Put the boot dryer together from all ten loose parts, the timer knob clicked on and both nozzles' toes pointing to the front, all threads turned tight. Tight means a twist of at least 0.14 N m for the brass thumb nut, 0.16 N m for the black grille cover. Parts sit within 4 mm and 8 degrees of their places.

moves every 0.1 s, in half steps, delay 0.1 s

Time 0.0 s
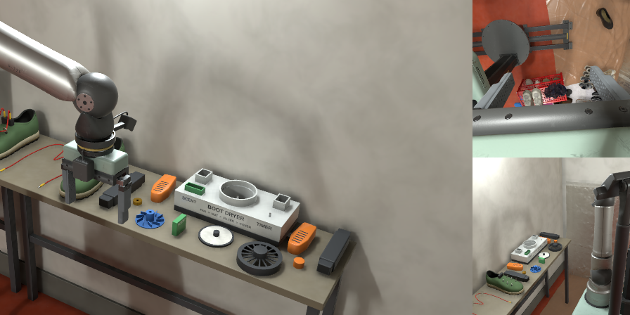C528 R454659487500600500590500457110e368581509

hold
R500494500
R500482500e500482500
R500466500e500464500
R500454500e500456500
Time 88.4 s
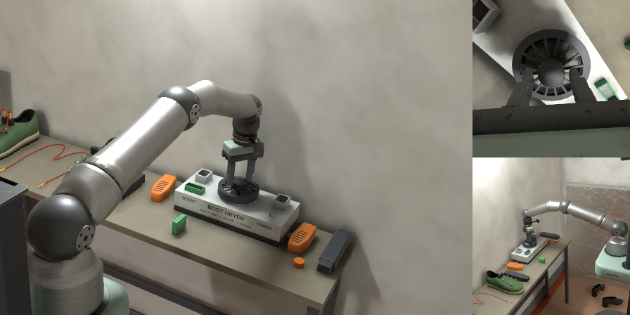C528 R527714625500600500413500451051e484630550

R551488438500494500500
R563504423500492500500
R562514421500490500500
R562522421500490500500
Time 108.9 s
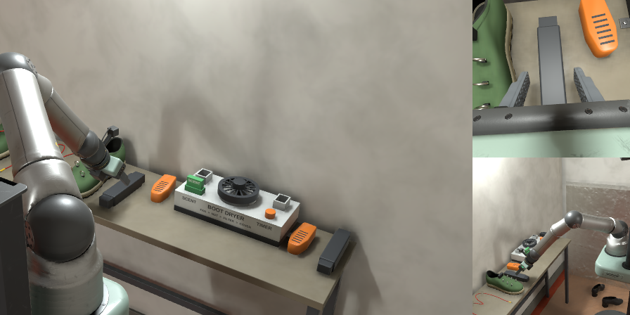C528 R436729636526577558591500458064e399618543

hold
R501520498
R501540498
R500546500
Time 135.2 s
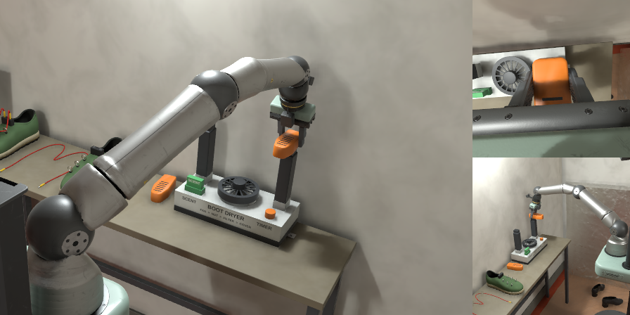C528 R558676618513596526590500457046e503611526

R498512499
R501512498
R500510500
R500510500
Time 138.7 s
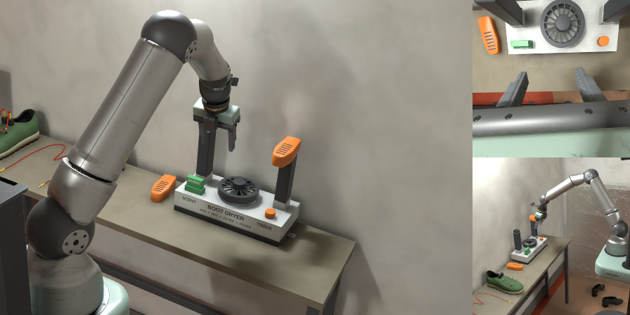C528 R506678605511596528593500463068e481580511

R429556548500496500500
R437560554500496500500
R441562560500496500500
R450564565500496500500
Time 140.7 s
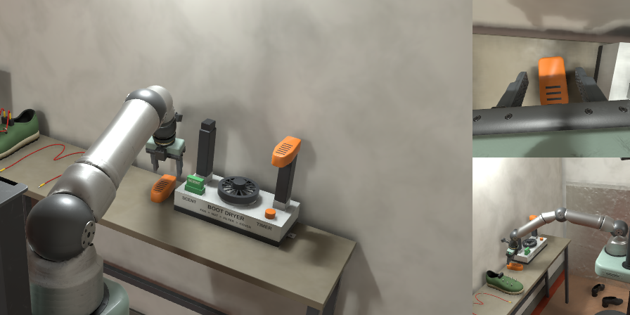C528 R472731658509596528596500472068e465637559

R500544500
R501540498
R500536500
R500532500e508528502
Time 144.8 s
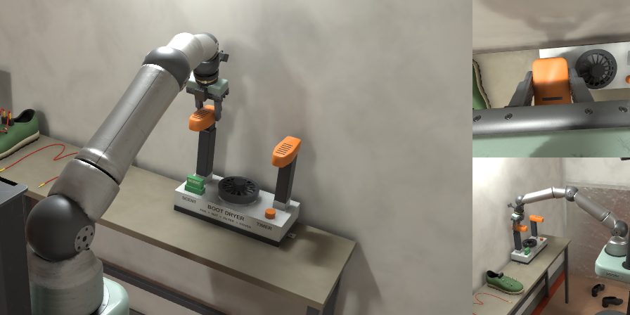C528 R501675645512596527591501458046e478606541

R500512500
R500510500
R501510498
R501510498
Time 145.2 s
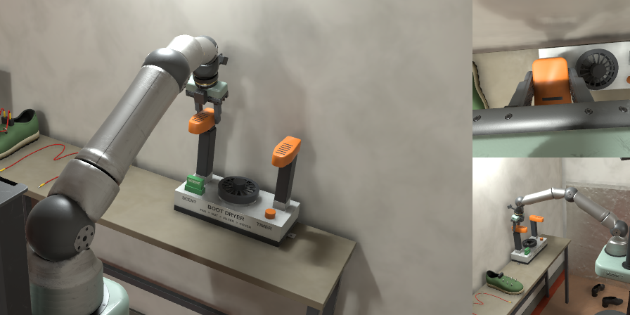C528 R500678645512596526591500458046e478607542

R500510500
R500512500
R500512500
R500510500
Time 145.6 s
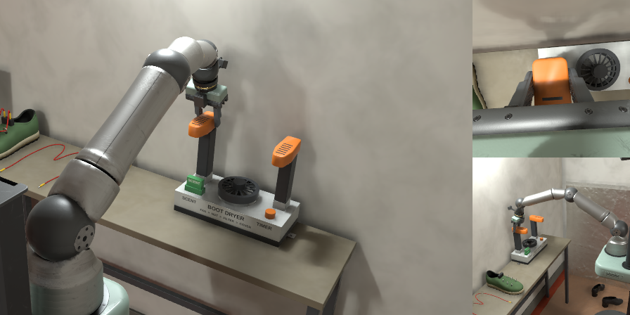C528 R501680645512596526591500458046e478607542

R500510500
R500510500
R500512500
R500516500
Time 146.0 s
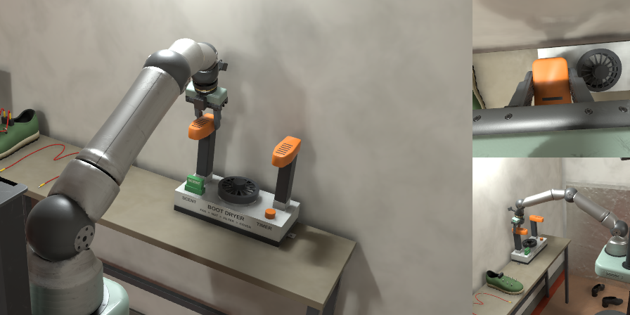C528 R501682645512596527591500458046e479608542

R500500500
hold
hold
hold
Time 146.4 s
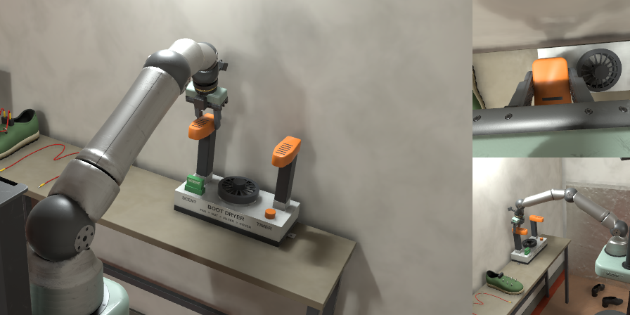C528 R501682645512596526591500458046e479608542

hold
hold
R500500500500500500522
hold
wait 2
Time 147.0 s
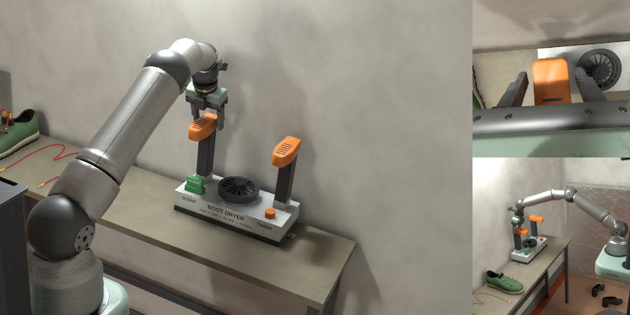C528 R501682645512596526591500458068e479608542

R498496499
R496474494
R492450483
R484434464
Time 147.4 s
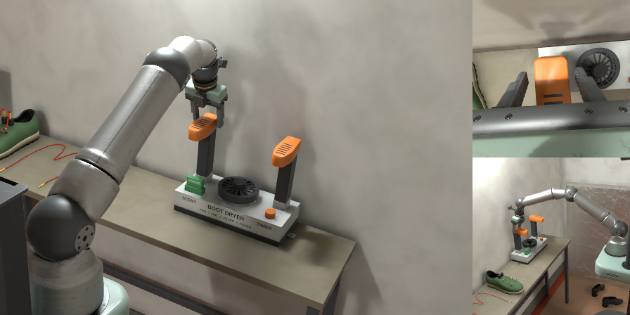C528 R500678644512596526591500458068e478606541

R475434446
R464454426
R458480412
R455492408
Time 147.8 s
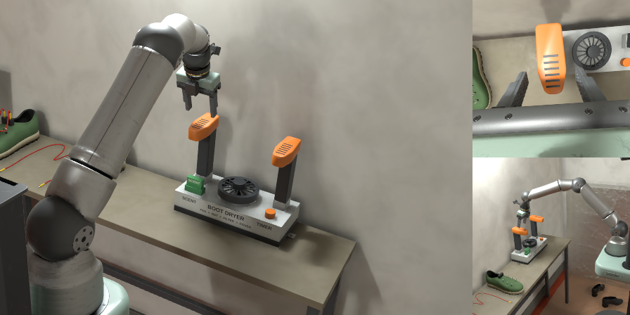C528 R494666630513596527591500458068e475591530

R458494412
R467496429
R476498451
R489500477
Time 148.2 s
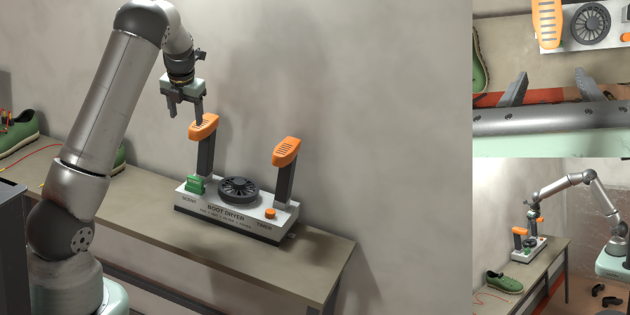C528 R486665613513596527591500458068e469577514

R496500494
hold
hold
hold
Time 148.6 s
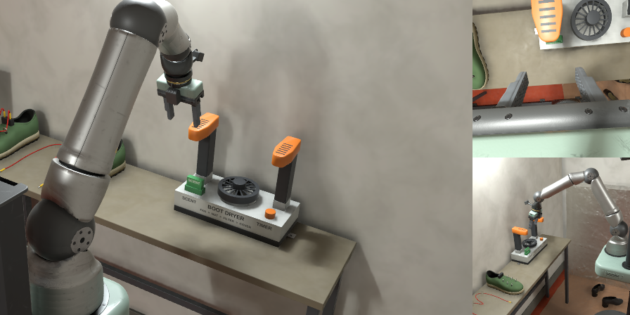C528 R485665611512596526591500458068e468575512

R500500500
hold
hold
hold
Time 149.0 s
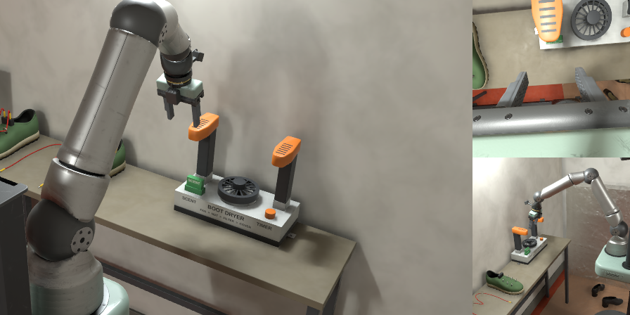C528 R485665611512596526591500458068e468575512

hold
hold
hold
hold
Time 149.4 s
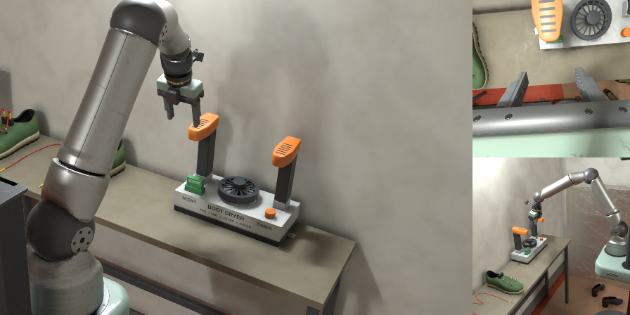C528 R485665611512596526591500458068e468575512

done
